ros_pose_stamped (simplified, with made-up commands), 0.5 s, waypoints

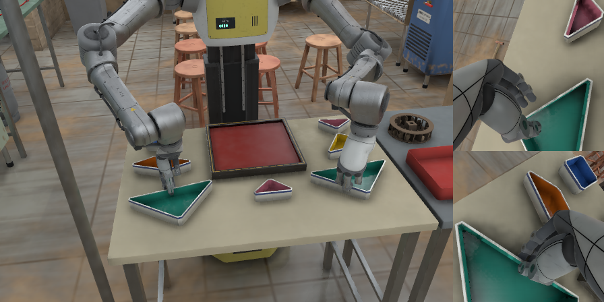R 650 -282 31, 36 7 -93, -91 -17 -37, 0, tips 17 41 134, 26 57 135, 6 57 135, -11 43 69. L 730 205 73, -36 29 -88, -68 57 47, 32, tips 15 -26 134, 26 -74 135, 6 -75 135, -11 -43 71. Base. Camera 1535 -212 746, -82 9 -56, 13 99 -4
right_pose: {position: {x: 0.6496, y: -0.2825, z: 0.0310}, orientation: {x: -0.754, y: 0.629, z: -0.121, w: 0.144}}
right_gripper: {position: 0.0000}
right_thumb: {thumb_x: 0.0170, thumb_y: 0.0411, thumb_z: 0.1341}
right_index: {index_x: 0.0258, index_y: 0.0569, index_z: 0.1353}
right_middle: {middle_x: 0.0062, middle_y: 0.0571, middle_z: 0.1348}
right_ring: {ring_x: -0.0107, ring_y: 0.0433, ring_z: 0.0689}
left_pose: {position: {x: 0.7302, y: 0.2047, z: 0.0727}, orientation: {x: 0.413, y: -0.878, z: -0.217, w: 0.104}}
left_gripper: {position: 0.0319}
left_thumb: {thumb_x: 0.0146, thumb_y: -0.0264, thumb_z: 0.1344}
left_index: {index_x: 0.0259, index_y: -0.0743, index_z: 0.1350}
left_middle: {middle_x: 0.0065, middle_y: -0.0747, middle_z: 0.1355}
left_ring: {ring_x: -0.0107, ring_y: -0.0432, ring_z: 0.0713}
base: {forward: 0.0000, left: 0.0000, turn_left: 0.000}

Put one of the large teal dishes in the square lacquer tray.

right_pose: {position: {x: 0.6492, y: -0.2818, z: 0.0480}, orientation: {x: -0.754, y: 0.629, z: -0.121, w: 0.145}}
right_thumb: {thumb_x: 0.0188, thumb_y: 0.0628, thumb_z: 0.1252}
right_index: {index_x: 0.0229, index_y: 0.0456, index_z: 0.1309}
right_middle: {middle_x: 0.0057, middle_y: 0.0473, middle_z: 0.1294}
right_ring: {ring_x: -0.0106, ring_y: 0.0444, ring_z: 0.0631}
left_pose: {position: {x: 0.7300, y: 0.2046, z: 0.0727}, orientation: {x: 0.412, y: -0.879, z: -0.216, w: 0.104}}
left_gripper: {position: 0.0320}
left_thumb: {thumb_x: 0.0141, thumb_y: -0.0255, thumb_z: 0.1336}
left_index: {index_x: 0.0259, index_y: -0.0744, index_z: 0.1350}
left_middle: {middle_x: 0.0064, middle_y: -0.0744, middle_z: 0.1356}
left_ring: {ring_x: -0.0107, ring_y: -0.0432, ring_z: 0.0714}
base: {forward: -0.0002, left: -0.0008, turn_left: 0.000}
